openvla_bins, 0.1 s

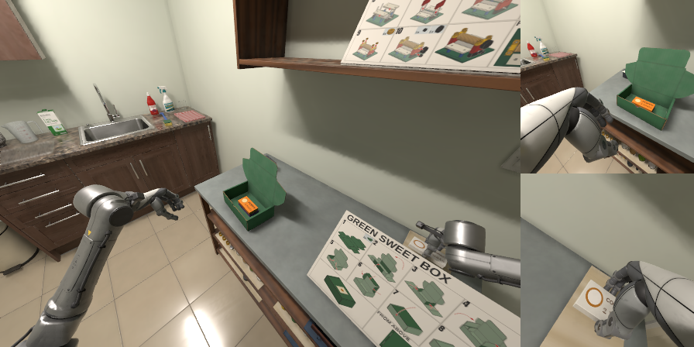R 657 296 681, 0 81 59, 79 -36 50, 52, tips 13 16 134, 25 84 135, 7 84 135, -11 84 131. L -305 139 638, 50 67 54, 9 59 -81, 34, tips 14 -25 134, 24 -75 136, 7 -75 135, -12 -77 132. Base. Camera 716, 0 -81 -59

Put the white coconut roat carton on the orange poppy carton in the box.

118 114 129 128 122 123 93 128 128 128 128 128 128 128 128 128 128 128 128 128 128 128 128 128 128 83 128 128 128 128 128 128 128 128 128 128 128 128 128 128 128
